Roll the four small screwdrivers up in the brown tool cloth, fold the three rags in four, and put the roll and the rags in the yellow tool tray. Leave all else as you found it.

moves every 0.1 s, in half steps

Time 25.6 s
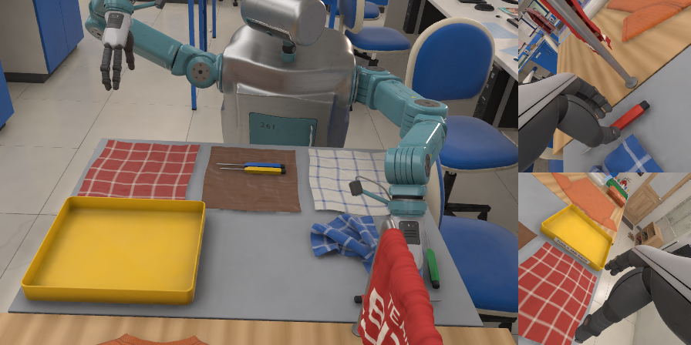C535 R423616512500600500486500401096t515488623i521606624m504606625e395610588 L564664398500600500497500600026t515474624i521432626m504432626e595626487

L500506500
L500512500
L500518500
L500522498
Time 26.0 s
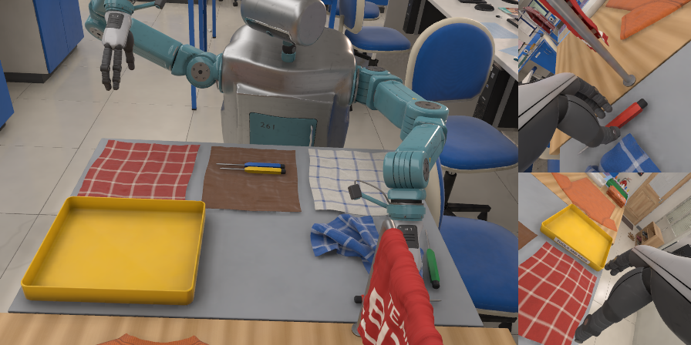C535 R423616512500600500486500401096t515488623i521606624m504606625e395610588 L564667398500600500497500600026t515474624i521432626m504432626e596627487

L502522498e504504501
L502518500
L500512500
L500510500
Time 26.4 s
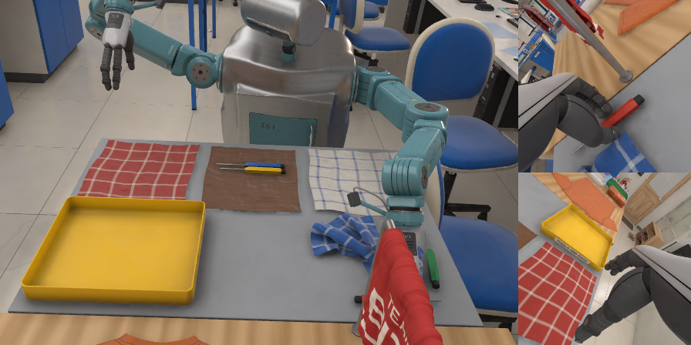C535 R423616512500600500486500401096t515488623i521606624m504606625e395610588 L564670397500600500497500600026t515474624i521432626m504432626e596628487

hold
L500502500
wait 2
Lt500495500i500506500m500506500
hold
